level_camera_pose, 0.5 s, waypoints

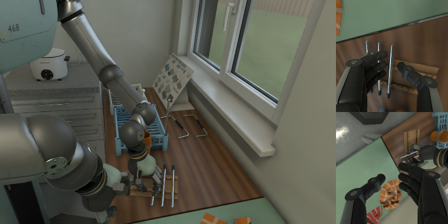R -93 452 360, 16 88 45, 12 -47 88, 25, tips 0 -23 145, 23 21 146, 0 20 146, -23 21 146. L -20 616 546, 26 97 -1, -97 26 4, 20, tips 0 19 145, 23 -18 146, 0 -18 146, -23 -18 147. Base. Camera 689, 4 49 87, 100 -8 0
R477613340516588545512453588025t500500500i500500500m500500500r500500500 L495654387526597499403526504020t500500500i500500500m500500500r500500500 B500500500

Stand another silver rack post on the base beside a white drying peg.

R477613340516588545511453588026t500499500 L499665387526597498404526504020m500499500
